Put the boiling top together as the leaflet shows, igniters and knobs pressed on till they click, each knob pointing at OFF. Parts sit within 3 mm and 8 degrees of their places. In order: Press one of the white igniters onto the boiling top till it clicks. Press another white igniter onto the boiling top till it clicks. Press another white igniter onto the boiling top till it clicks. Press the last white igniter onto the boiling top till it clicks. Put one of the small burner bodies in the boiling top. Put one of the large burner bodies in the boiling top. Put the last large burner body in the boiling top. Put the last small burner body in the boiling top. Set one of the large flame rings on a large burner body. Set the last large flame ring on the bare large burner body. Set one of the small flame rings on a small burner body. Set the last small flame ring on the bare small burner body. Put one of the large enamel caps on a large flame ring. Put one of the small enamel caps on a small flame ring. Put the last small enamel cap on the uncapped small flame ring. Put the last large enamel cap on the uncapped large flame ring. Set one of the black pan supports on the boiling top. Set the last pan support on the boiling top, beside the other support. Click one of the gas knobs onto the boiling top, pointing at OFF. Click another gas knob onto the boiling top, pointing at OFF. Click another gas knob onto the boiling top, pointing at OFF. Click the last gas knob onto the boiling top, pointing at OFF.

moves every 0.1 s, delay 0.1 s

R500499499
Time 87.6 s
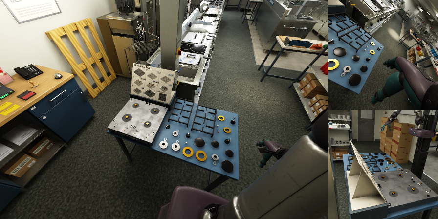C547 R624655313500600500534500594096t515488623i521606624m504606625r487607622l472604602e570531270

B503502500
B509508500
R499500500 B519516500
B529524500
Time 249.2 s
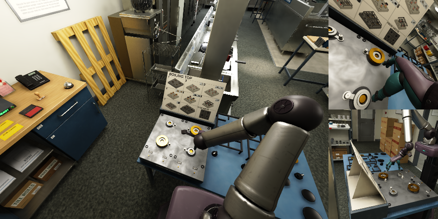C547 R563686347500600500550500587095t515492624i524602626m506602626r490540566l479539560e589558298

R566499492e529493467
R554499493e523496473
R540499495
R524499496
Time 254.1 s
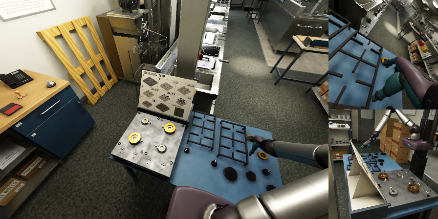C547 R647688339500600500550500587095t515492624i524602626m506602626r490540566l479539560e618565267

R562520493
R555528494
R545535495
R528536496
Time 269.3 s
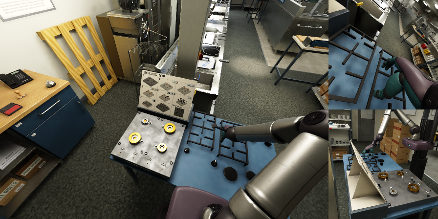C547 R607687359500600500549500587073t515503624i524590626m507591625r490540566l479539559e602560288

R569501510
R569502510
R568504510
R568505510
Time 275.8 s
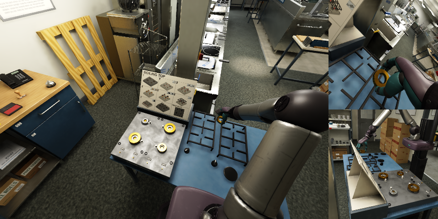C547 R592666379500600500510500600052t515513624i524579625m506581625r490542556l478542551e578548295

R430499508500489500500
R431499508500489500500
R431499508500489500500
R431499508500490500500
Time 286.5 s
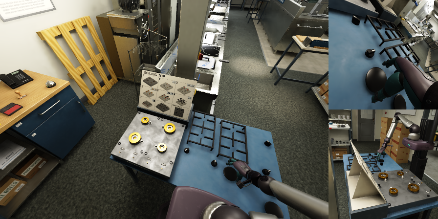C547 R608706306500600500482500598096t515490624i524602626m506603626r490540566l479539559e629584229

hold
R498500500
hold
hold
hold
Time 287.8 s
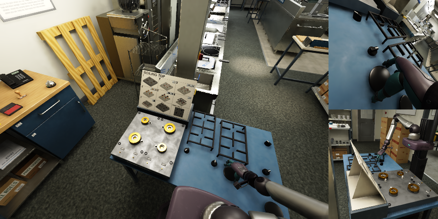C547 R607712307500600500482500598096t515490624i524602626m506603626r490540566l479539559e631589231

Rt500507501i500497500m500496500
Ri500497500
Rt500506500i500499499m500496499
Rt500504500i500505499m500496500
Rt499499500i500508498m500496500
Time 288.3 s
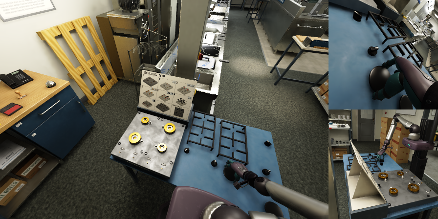C547 R607712306500600500482500598086t516497624i524597627m506598625r490540566l479539559e631589231

Ri500507498m500495500
Rm500495500
Rt500501500m501500500
Rt501512501i500495501m500496500r500500499l500500499
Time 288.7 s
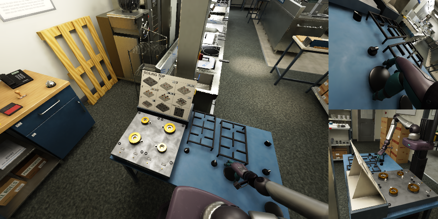C547 R607712307500600500482500598088t515496625i524604625m506594625r490540566l479539559e631589231

Rt501524502i499489503m500490500r500500497l500500497
R499498500t501531500i499486503m500485499l501500497
R499490500t500527500r500500497
R498479501t500526499i499490502m500482498r500500497l501501497
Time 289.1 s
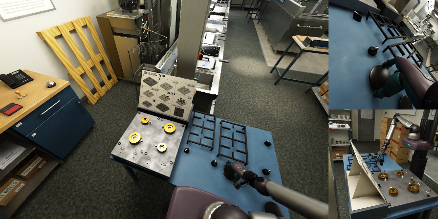C547 R607712306500600500482500598079t516502626i523596627m506596626r490540563l479539557e631589231

R493462505
R486449510r500500497l500500498
R474445519t500527499r500500497l500500498
R464449526
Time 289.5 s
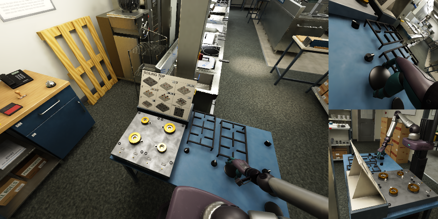C547 R603697310500600500482500598079t515501625i523596627m506595625r490540559l479539554e626574234

R456458533
R451467537i500492501r500501498l500501499
R447475540
R446481541e468474567
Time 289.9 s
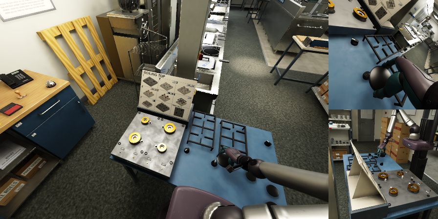C547 R588685321500600500482500598079t515501625i524595627m506595625r490541557l479540552e617559253

R444486541t500528499i499493501r499501499l500501499e465480567
R444489542e461485565
R444492542
R444495542r500502499
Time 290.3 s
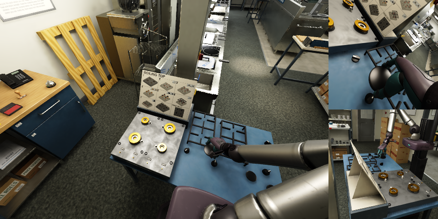C547 R569681335500600500482500598079t514501625i524595627m506594625r490542556l478541551e604553275

R444497542
R443498542
R444498542
R443498542
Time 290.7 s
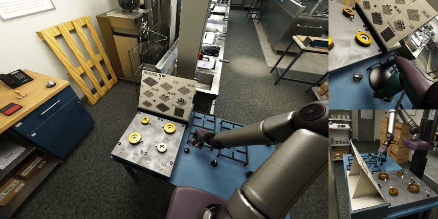C547 R550681350500600500482500598079t514501625i524595627m506594625r490543556l478541551e586551293

R444499542
R444500542e441505532
R444500542e440507528
R444501541
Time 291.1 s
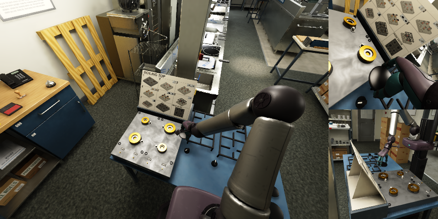C547 R531682364500600500482500598079t514501625i524595627m506594625r490543556l478541551e566553304

R445503540
R449506538
R462510529
R477513517
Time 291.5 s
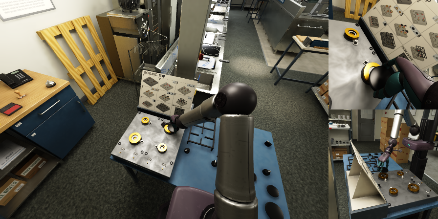C547 R514684377500600500482500598079t514501625i524595627m506594625r490543556l478541551e546557310

R491511507
hold
hold
hold
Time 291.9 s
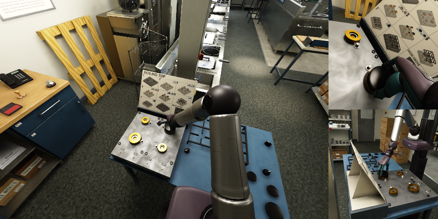C547 R511687379500600500482500598079t514501625i524595627m506594625r490543556l478541551e543560313

R500498498
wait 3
R502498498
hold
hold
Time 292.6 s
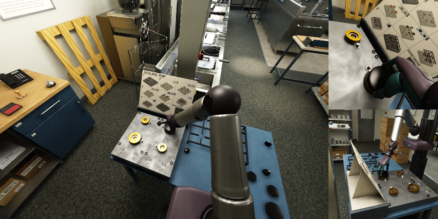C547 R512687379500600500482500598079t514501625i524595627m506594625r490543556l478541551e544560313

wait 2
R501503499
R501506500t502528499i498494501m501484499
R501506500
hold
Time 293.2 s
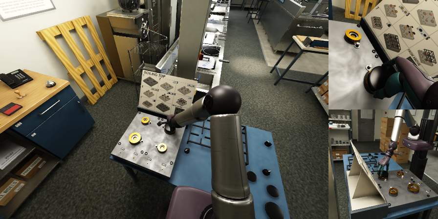C547 R512689379500600500482500598079t515501625i523595627m506594625r490543556l478541551e544561314

R500500498
hold
hold
hold
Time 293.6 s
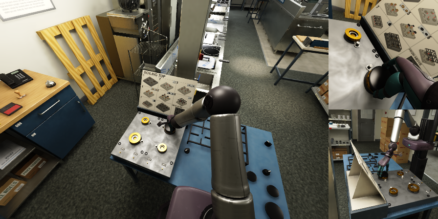C547 R512689379500600500482500598079t515500625i523595627m506594625r490543556l478541551e544562314

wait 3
R501499499
R500500499
R500502499
R500504499
R501506499t500528499
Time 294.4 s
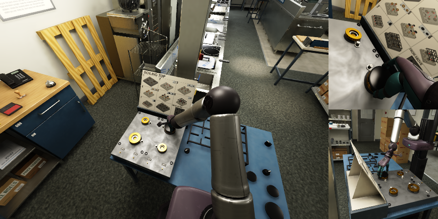C547 R511690379500600500482500598079t515500625i523595627m506594625r490543556l478541551e544563315

R501506499
hold
hold
hold
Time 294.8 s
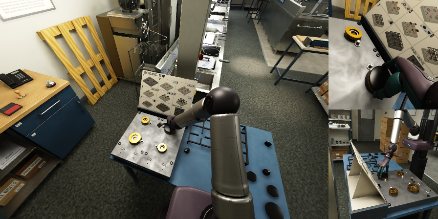C547 R511692380500600501482499598080t515500625i523595627m506594626r490543556l478541551e545564316

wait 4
R501500499499500500500t500515501i500497501m500492500
R501499499t500501500i500501500m500500501
Rt500498500i500502499m500502500
R501498498t500496500m500504500
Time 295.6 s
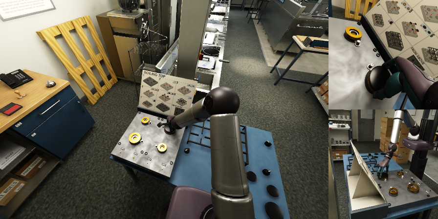C547 R511692380500600500482500598083t515498625i523596627m506595626r490543556l478541551e545564316

R505492496
R512486491m500503500
R527484481
R542487471500501500500i500503499
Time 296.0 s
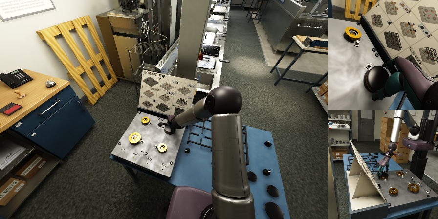C547 R515688377500600500482500598087t515495625i523594628m506599626r490543556l478541551e548560313

R554492464500503500500t500498500i500506499m500504500r500499502l500499501e560488484
R559494461500505501500t500497499i501508498r500498504l500499503
R560496460500506501500t500497499r500497505
R560497460500507500500i501505498r500499506l501499505
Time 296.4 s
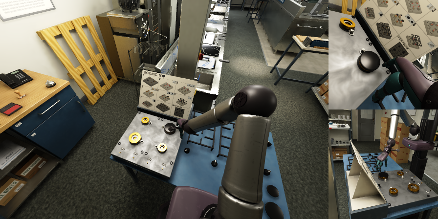C547 R533686365500600500487500599094t515492624i523599627m506602626r490541559l478540553e568556307

R560498460500508500500t500498500i500504499r500500504
R560498460500509500500r500501503l500500503
R560499459500510500500i500504499m500501499r500500502l500500502
R560499459499510500500r500500502l500500502e545497463
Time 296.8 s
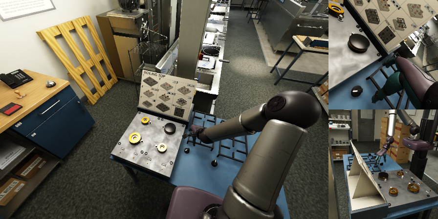C547 R554685353500600500497500600096t515490624i523602625m506603626r490541564l478540558e584554298

R560499460500509500500e544498460
R561499460500509500500r500499501e542498456
R561500460500509500500l501499501e538499454
R560500459500509500500e535499451
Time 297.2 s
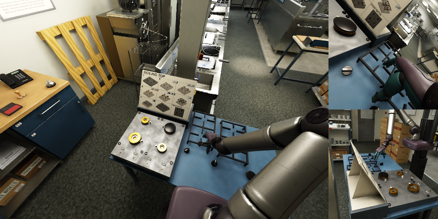C547 R574685340500600500508500600096t515490624i523603625m506604625r490540566l478539559e599554283

R560500459499509500500e531500448
R560500460500510500500
R560500460500510500500
R559500460500510500500
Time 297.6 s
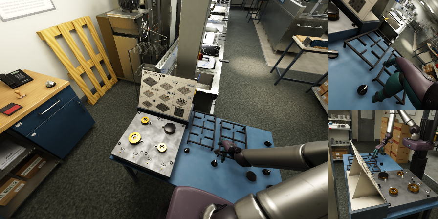C547 R594685327500600500519500598096t515490624i523603625m506604625r490540566l479539560e609554265

R560499460500509500500
R560500460500509500500
R560501460500509500500
R559502459499509500500
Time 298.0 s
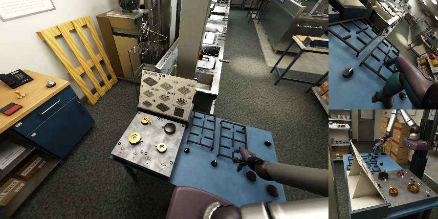C547 R615685314500600500529500596096t515490624i523603625m506604625r490540566l479539560e615556246

R559503459499509500500
R559504460500509499500
R559507460500510499500
R559510461500510499500
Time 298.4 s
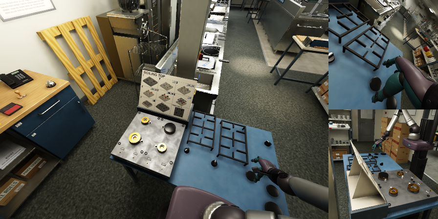C547 R635687300500600500539500592096t515490624i523603625m506604625r490540566l479539560e617560229

R558515462500509500500
R556521463500508500500
R550530466500506500500
R541538472
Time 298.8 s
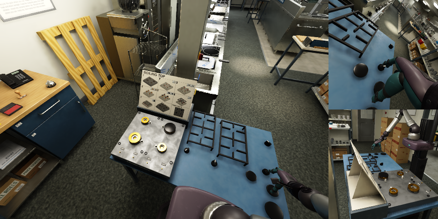C547 R656695287499600500548500587096t515490624i523603625m506604625r490540566l479539560e620571216

R526539482500502499500
R513534491500501499500
R503522497
hold
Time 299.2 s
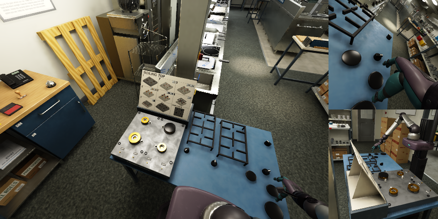C547 R661706284500600500549500587096t515490624i523603625m506604625r490540566l479539560e624584211

hold
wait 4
R498499501
hold
hold
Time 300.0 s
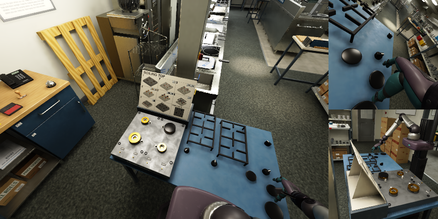C547 R661706284500600500550500587096t515490624i523603625m506604625r490540566l479539560e624585212

hold
Rt500507501i500496500m500493500
Ri500489500m500488500
Rt500506500m500494500
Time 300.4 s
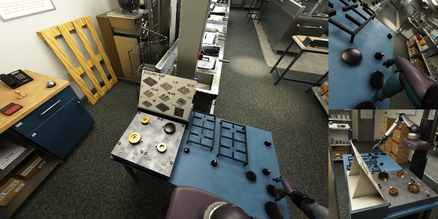C547 R661706284500600500550500587086t515496625i523597626m506597625r490540566l479539560e624584212

Rt500504500i500497500m500495501
Rt500504500i500499500m500497500
Ri500498500m500498500
Rt500511501i500493500m500495500r500501498l500501498
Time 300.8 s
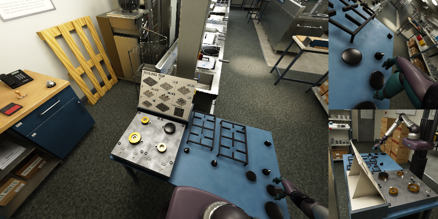C547 R661706284500600500550500587076t515501625i523592626m506592625r490540566l479539560e624584212

Rt500504500i500499500m500498500r500501500l500501500
Rt500499500i500502500m500501500r500500501
Rl500500501
R499501500
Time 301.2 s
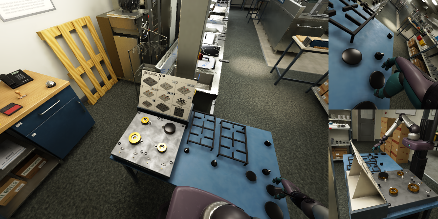C547 R661706284500600500550500587073t515503625i523591626m506591625r490540566l479540560e624584212

R499505500
R498511501
R498515501
R498516501
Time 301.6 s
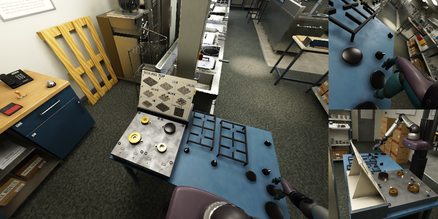C547 R661709284500600500550500587075t515502625i523592626m506592625r490540566l479539560e625587212

R498511500
hold
R499501500
hold
